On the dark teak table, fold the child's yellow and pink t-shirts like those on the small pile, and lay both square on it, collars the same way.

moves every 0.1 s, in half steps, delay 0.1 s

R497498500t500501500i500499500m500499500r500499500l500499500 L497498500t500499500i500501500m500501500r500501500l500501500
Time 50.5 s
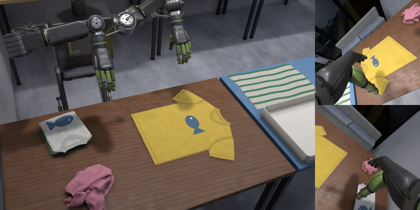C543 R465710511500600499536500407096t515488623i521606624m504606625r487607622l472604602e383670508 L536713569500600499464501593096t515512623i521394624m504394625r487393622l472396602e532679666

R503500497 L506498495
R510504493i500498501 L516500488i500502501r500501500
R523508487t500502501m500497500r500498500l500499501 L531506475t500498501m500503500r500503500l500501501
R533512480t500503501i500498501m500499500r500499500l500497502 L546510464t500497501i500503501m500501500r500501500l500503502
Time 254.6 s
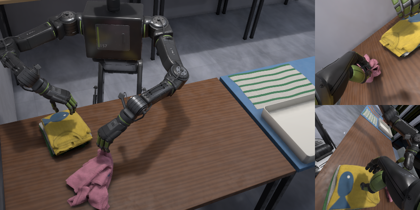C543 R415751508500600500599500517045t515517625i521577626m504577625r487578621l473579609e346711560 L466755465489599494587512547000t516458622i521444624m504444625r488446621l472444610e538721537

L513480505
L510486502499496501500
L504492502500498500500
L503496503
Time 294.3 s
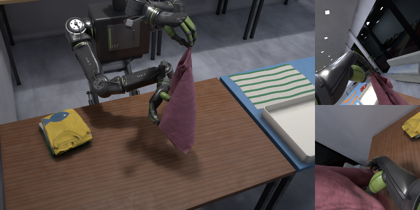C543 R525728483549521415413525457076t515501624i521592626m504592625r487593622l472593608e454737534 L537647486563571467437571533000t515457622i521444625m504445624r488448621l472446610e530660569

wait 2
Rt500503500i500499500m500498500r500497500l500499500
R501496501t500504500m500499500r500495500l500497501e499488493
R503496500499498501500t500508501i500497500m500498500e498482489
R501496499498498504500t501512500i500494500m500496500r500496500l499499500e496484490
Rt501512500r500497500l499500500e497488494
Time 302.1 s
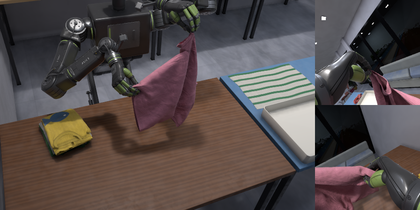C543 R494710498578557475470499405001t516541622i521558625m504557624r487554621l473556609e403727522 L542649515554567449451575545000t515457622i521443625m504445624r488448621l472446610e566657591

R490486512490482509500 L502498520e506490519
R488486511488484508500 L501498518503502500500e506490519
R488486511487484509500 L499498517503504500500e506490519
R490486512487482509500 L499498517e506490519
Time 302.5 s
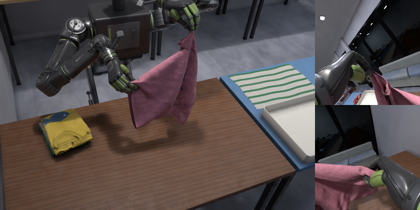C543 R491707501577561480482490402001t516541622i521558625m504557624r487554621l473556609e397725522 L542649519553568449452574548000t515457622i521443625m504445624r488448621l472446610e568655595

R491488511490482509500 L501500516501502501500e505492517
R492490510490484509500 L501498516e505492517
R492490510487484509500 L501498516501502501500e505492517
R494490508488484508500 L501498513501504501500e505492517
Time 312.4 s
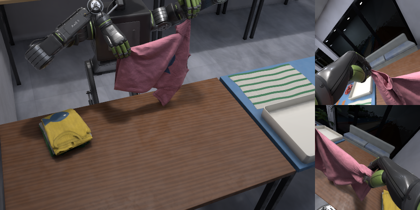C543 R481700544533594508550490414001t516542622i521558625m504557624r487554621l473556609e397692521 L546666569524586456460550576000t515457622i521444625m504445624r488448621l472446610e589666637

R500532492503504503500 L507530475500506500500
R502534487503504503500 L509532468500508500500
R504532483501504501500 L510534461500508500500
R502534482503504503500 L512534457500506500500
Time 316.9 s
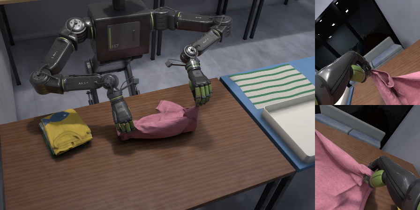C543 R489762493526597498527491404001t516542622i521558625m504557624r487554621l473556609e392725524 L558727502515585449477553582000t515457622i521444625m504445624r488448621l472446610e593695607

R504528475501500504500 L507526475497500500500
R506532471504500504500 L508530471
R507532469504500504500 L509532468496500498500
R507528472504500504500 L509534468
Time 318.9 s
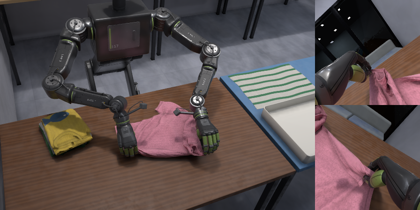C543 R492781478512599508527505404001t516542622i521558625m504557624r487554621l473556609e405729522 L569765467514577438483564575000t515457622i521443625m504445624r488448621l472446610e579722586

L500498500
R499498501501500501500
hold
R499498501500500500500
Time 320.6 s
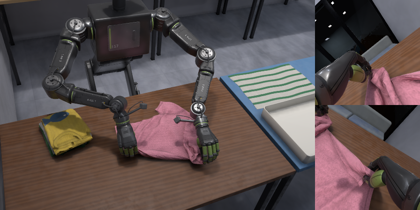C543 R492781478512599509527505404001t516542622i521558625m504557624r487554621l473556609e405728522 L569774461512583446482555581000t515457622i521443625m504445624r488448621l472446610e572723578

L498514491506500500500
L499504496503500500500t500498499i500503499m500499500r500498500l500498500
L499498499t500507501i500497500m500494501r500492501l500494500
L501494499t500513502i500493501m500491502r500491500l501492500
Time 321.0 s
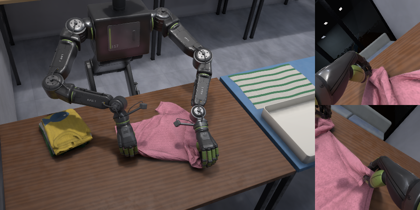C543 R492781478512599509527505404001t516542622i521558625m504557624r487554621l473556609e405728522 L568776460512585448481553583000t515459622i521443625m504444624r488445621l472444610e570722576

L502494496t500513502i500492501m500492501r500491500l500492500
L500492494t500512501i500491500m500491500r500491500l499489500
L499492496t500506501i500495500m500495500l500493500
L500494497t500506500i500494500m500494500r500492500l500492500
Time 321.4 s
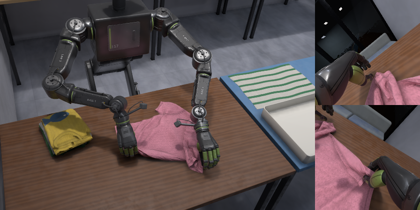C543 R492781478512599509527505404001t516542622i521558625m504557624r487554621l473556609e405728522 L569776458512585448482553583025t515473624i521434625m504433625r488434622l472432610e568722575

Lr500495500
L500496500
hold
L500496503
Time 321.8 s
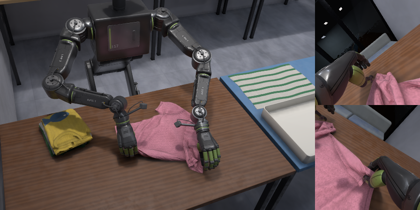C543 R492781478512599509527505404001t516542622i521558625m504557624r487554621l473556609e405728522 L569775458512585448482553583031t515476624i521430625m504430625r488429622l472428610e568722575

hold
L500496503
L503488503504496502500
L507476505508494503500t500501500i500499500m500499500r500499500l500499500e496458484
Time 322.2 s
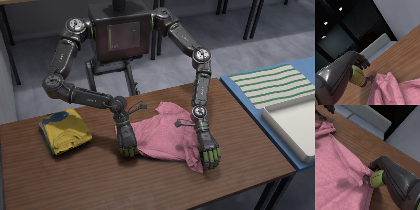C543 R492781478512599509527505404001t516542622i521558625m504557624r487554621l473556609e405728522 L569775458512585449481552583032t515476624i521430625m504430625r488429622l472428610e568722575

L511460506511490503500
L517450509517484504500t500502500i500499500m500499500r500499500l500498500
L521452511521480505500i500499500m500499500
L521460514521478508500
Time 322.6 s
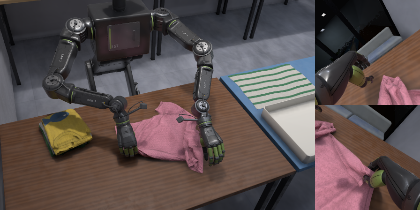C543 R492781478512599509527505404001t516542622i521558625m504557624r487554621l473556609e405728522 L573766460514591461470541586034t515478624i521429625m504429625r488428622l472426610e567706571

L522470518517476509500
L522478521512474510500
L520482525509472510500
L520482528511470509500e493478498
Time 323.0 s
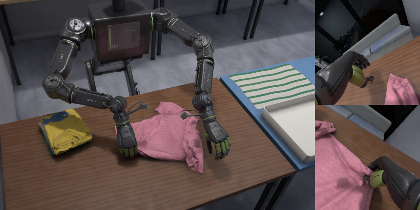C543 R492781478512599509527505404001t516542622i521558625m504557624r487554621l473556609e405728522 L577761463513595472453531583035t515478624i521428625m504428625r488428622l472426610e566701571

L517484531511472509500
L517482531511472509500r500499500
L517488533511472509500
L518488535511472509500
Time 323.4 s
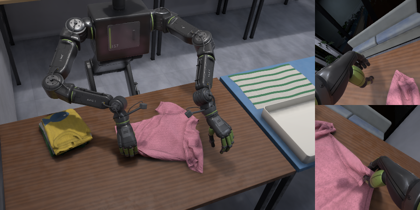C543 R492781478512599509527505404001t516542622i521558625m504557624r487554621l473556609e405728522 L581759470511598482434520572035t515478624i521428625m504428625r488428622l472426610e566697571

L517490536511472509500
L517490536511472509500
L515490535511472509500
L514492533511472509500
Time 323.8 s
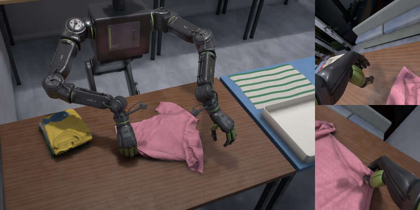C543 R492781478512599509527505404001t516542622i521558625m504557624r487554621l473556609e405728522 L585757479506600493417508556035t515478624i521428625m504428625r488427622l472426610e567695572

L513494532509472510500
L513496532509472510500
L513498532508472512500
L511500530504472513500
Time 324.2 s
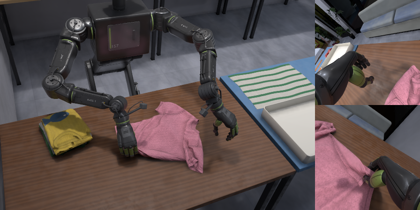C543 R492781478512599509527505404001t516542622i521558625m504557624r487554621l473556609e405728522 L588757485499600500408499539035t515478624i521428625m504428625r488427622l472426610e566695572

L514500530501470513500
L513502532502472514500e501498501
L510504532502472514500e501498501
L509504530502472511500e503504503
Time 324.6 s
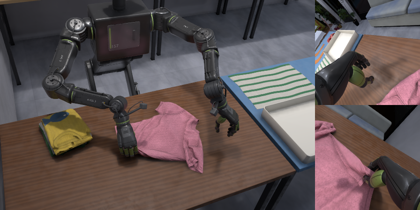C543 R492781478512599509527505404001t516542622i521558625m504557624r487554621l473556609e405728522 L590757491488599500402488519035t515478624i521428625m504428625r488427622l472426610e568694573

L509508530504472513500
L509510530502472514500
L507510529501474513500
L506510527502476511500
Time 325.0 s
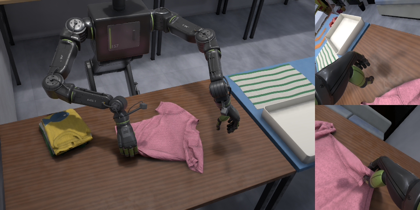C543 R492781478512599509527505404001t516542622i521558625m504557624r487554621l473556609e405728522 L592760497478598498402478497035t515478624i521428625m504428625r488427622l472426610e569695574

L502508520502482509500
L501504516500488506500
L500500508500496503500
hold
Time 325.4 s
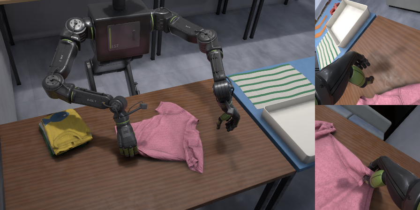C543 R492781478512599509527505404001t516542622i521558625m504557624r487554621l473556609e405728522 L592762501473596496405473485035t515478624i521428625m504428625r488427622l472426610e571697575

hold
hold
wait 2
L497496503
hold
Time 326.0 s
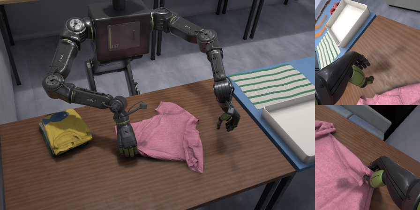C543 R492781478512599509527505404001t516542622i521558625m504557624r487554621l473556609e405728522 L592761501473596496405472486035t515478624i521428625m504428625r488427622l472426610e571697575

hold
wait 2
L490498498499502496500
L479498492499504490500
L467498484499510484500
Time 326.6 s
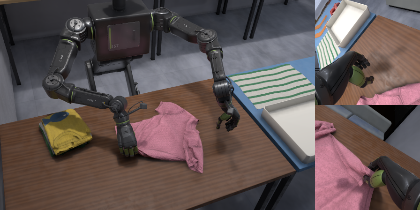C543 R492781478512599509527505404001t516542622i521558625m504557624r487554621l473556609e405728522 L592761500474596496405473486035t515478624i521428625m504428625r488427622l472426610e571697575

L458502481501514480500
L456506481500516476500
L453510481498516474500
L454512482498516474500e467500476
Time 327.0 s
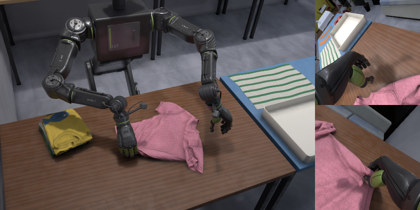C543 R492781478512599509527505404001t516542622i521558625m504557624r487554621l473556609e405728522 L584762496488599498401488496035t515478624i521428625m504428625r488427622l472426610e567696572

L458516484500518473500e464502476
L464518487500518473500
L466520490498518474500
L469524490498518474500e479528486
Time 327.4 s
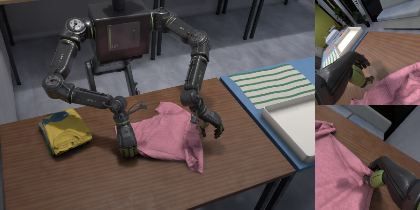C543 R492781478512599509527505404001t516542622i521558625m504557624r487554621l473556609e405728522 L576766492508600498401508509035t515478624i521428625m504428625r488427622l472426610e561696568

L473528492500516476500e481538488
L480534496499508484500e485544489
Re503500500 L485538498e489548494
L492534500e490542495
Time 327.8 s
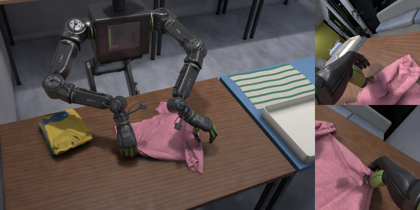C543 R492781478512599509527505404001t516542622i521558625m504557624r487554621l473556609e405728522 L571773490524597496405524519035t515478624i521428625m504428625r488427622l472426610e557703565

L496526501e493532498
L499516501
L500512503
L500508503
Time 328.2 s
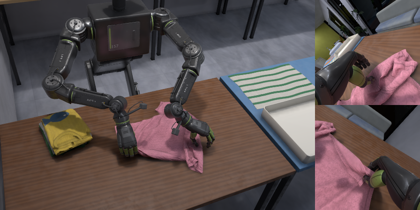C543 R492781478512599509527505404001t516542622i521558625m504557624r487554621l473556609e405728522 L569779489524597496405525519035t515478624i521428625m504428625r488427622l472426610e556710564

L500506503
hold
L500500503
hold
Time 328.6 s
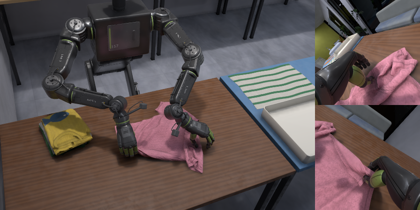C543 R492781478512599509527505404001t516542622i521558625m504557624r487554621l473556609e405728522 L569781489524597495405525519035t515478624i521428625m504428625r488427622l472426610e555711564

hold
hold
Lt500501501
L501500501
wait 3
L504502502500502500500
L508502500
L514500501t501501500
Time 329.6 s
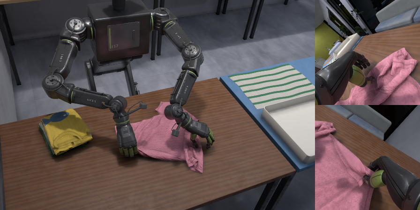C543 R492781478512599509527505404001t516542622i521558625m504557624r487554621l473556609e405728522 L570781489524597495405524519035t515478625i521428625m504428625r488427622l472426610e555711564

L518502499
L521502497500502500500
L523502498
L523502498500502500500
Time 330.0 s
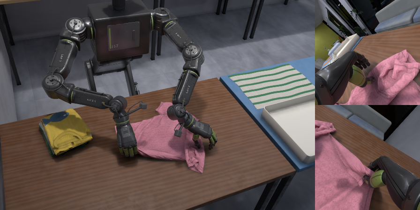C543 R492781478512599509527505404001t516542622i521558625m504557624r487554621l473556609e405728522 L573781488523597495405524520036t515479625i521428625m504428625r488427622l472426610e556711565

L524502497499502499500t501499499
L524502497499502499500
L524502497
L526500498501502499500t500498500
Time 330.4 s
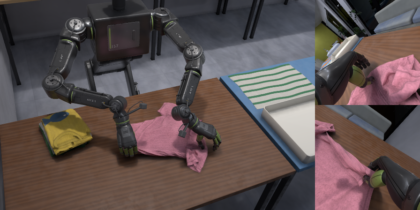C543 R492781478512599509527505404001t516542622i521558625m504557624r487554621l473556609e405728522 L577781487523597495405524522036t515480624i521428625m504428625r488427622l472426610e557711566

L526500498500504497500
L523500498
L520500498500502500500t500497500
L517502498
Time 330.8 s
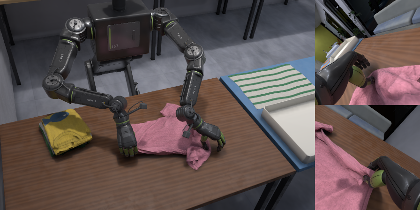C543 R492781478512599509527505404001t516542622i521558625m504557624r487554621l473556609e405728522 L582781486524597494406524523037t515480624i521428625m504428625r488427622l472426610e558712566

L514502501
Lt500497500
hold
hold
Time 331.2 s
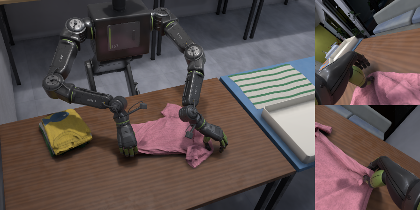C543 R492781478512599509527505404001t516542622i521558625m504557624r487554621l473556609e405728522 L584781485523597494406524524035t515479624i521428625m504428625r488427622l472426610e558713566

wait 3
Lt500497500
L503496503
L504488504
L506474503
L506458503499500501500t500501500e508472500
